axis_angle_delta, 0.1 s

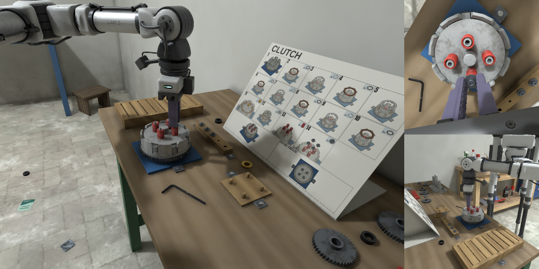R 578 -233 105, 0 0 -100, 98 17 0, 15. Base. Camera 71 -459 392, 83 25 -51, 31 -95 5

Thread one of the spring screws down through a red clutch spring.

position: 0.0 0.0 0.0; rotation: -0.11 -0.04 0.99 0.1; gripper: 2.4
base: 0.0 0.0 0.0
